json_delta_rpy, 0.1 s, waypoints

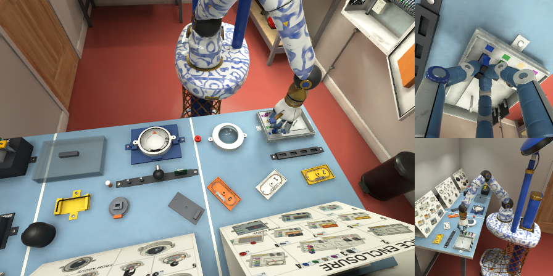R 365 297 905, -1 0 -100, -98 -20 1, 4, tips 0 -14 146, 5 6 143, -6 6 143. Base. Camera 846 -11 1542, -55 4 -84, -1 100 6

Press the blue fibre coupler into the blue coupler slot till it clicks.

{"arm": {"position": {"x": 0.1, "y": 0.1, "z": -2.3}, "rotation": {"roll": 0.1, "pitch": 0.3, "yaw": 0.0}, "grip": 0.08, "thumb": {"thumb_x": 0.0, "thumb_y": 22.6, "thumb_z": -13.0}, "index": {"index_x": -20.7, "index_y": -14.5, "index_z": -17.0}, "middle": {"middle_x": 19.8, "middle_y": -13.5, "middle_z": -16.0}}, "base": {"forward": 0.1, "left": 0.1, "turn_left": 0.0}}
